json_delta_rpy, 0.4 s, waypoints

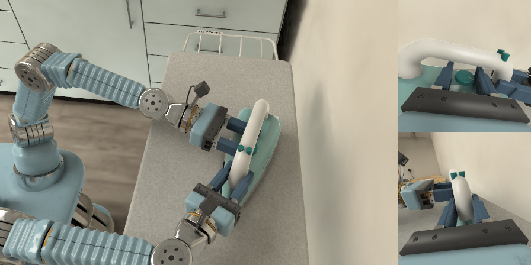R 714 -79 965, 48 88 0, 88 -48 6, 35. L 735 -2 970, 95 -30 -9, -30 -95 0, 48. Camera 661 -471 1574, -5 63 -78, 99 11 2

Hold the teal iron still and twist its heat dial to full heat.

{"right": {"position": {"x": 0.9, "y": -0.9, "z": -2.6}, "rotation": {"roll": -0.1, "pitch": 0.3, "yaw": -0.4}, "grip": 0.33}, "left": {"position": {"x": 0.8, "y": 0.4, "z": -1.0}, "rotation": {"roll": -0.1, "pitch": -1.2, "yaw": 17.1}}}
